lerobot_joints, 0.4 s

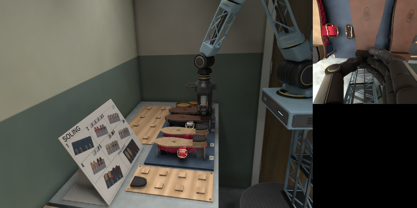R joints -19 23 -36 136 29 28 58, 481 -92 120, 0 1 -100, -14 -99 -1, 12, tips 0 -19 173, 30 19 178, 0 17 176, -30 16 176. Torso joints 490. Camera 593 1146 604, 12 -94 -33, -99 -10 -6
{"j1.pos": -19.1, "j2.pos": 22.6, "j3.pos": -35.5, "j4.pos": 136.4, "j5.pos": 28.8, "j6.pos": 28.3, "j7.pos": 58.1, "grip.pos": 8, "thumb_x.pos": 0.0, "thumb_y.pos": -18.9, "thumb_z.pos": 173.5, "index_x.pos": 30.3, "index_y.pos": 19.3, "index_z.pos": 177.7, "middle_x.pos": 0.0, "middle_y.pos": 16.8, "middle_z.pos": 176.0, "ring_x.pos": -30.3, "ring_y.pos": 16.4, "ring_z.pos": 175.9, "t1.pos": 490.1}

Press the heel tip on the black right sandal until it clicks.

{"j1.pos": -17.6, "j2.pos": 24.2, "j3.pos": -33.5, "j4.pos": 136.8, "j5.pos": 31.0, "j6.pos": 26.2, "j7.pos": 56.3, "grip.pos": 0, "thumb_x.pos": 0.0, "thumb_y.pos": -7.8, "thumb_z.pos": 170.4, "index_x.pos": 30.3, "index_y.pos": 11.5, "index_z.pos": 175.6, "middle_x.pos": 0.0, "middle_y.pos": 12.9, "middle_z.pos": 175.8, "ring_x.pos": -30.3, "ring_y.pos": 12.5, "ring_z.pos": 175.7, "t1.pos": 487.5}
